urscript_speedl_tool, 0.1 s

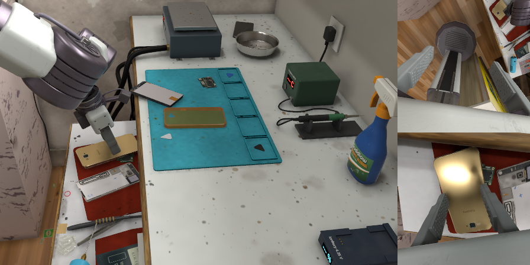R -192 650 805, 25 96 13, 49 -1 -87, 56. L -456 229 776, 0 100 0, 81 0 -58, 104. Camera 676, 3 60 80, 100 -5 0

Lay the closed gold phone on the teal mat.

speedl(in_tool([-0.006, 0.000, -0.007, 0.00, 0.00, 0.00]), a=5) # right
rq_move(41) # right
speedl(in_tool([-0.006, -0.002, -0.001, 0.00, 0.00, 0.00]), a=5) # left
rq_move(0) # left
